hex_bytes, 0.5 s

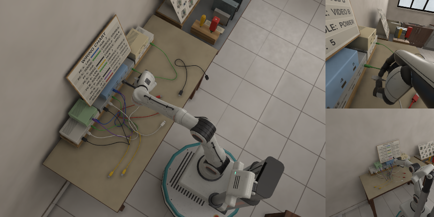R -45 1914 852, -33 90 30, 61 -4 79, 2, tips 25 50 154, 26 81 157, 9 64 89, -14 61 79, -31 60 72. Base. Camera 1973, 5 94 33, 100 -6 0

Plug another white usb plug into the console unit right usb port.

8817DE8397FF8007F6FFF7F878E83F7EE8588408008007F2800800800800800800800800800
